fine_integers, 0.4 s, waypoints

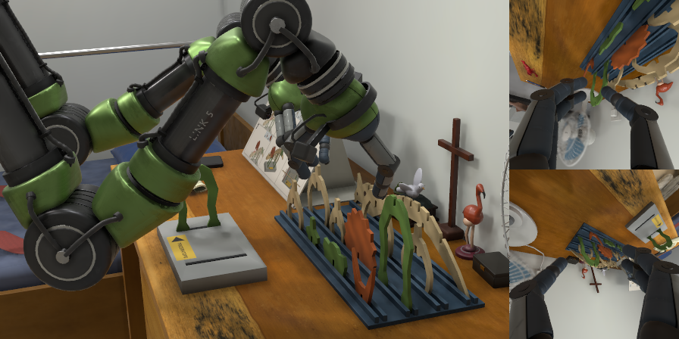R 537 -297 292, 22 46 -86, -68 70 20, 80, tips 0 -49 145, 12 48 147, -12 48 147. L 613 5 217, 17 -51 -84, 90 43 -8, 20, tips 0 19 145, 12 -18 147, -12 -18 147. Base. Camera 206 -1095 593, 25 91 -32, 96 -28 -4
53716,-29725,29195,-9470,25341,5160,7991,0,-4895,14546,1152,4806,14696,-1151,4806,14696,61272,493,21717,13902,22755,-5038,2020,0,1906,14546,1151,-1815,14679,-1151,-1834,14703,0,0,0

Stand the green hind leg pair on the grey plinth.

53731,-29777,29173,-9469,25334,5181,8031,0,-4922,14580,1151,4842,14695,-1151,4842,14695,69438,-12901,20850,17949,18037,-6792,2029,0,1913,14542,1151,-1827,14674,-1151,-1846,14699,3,-13,-3
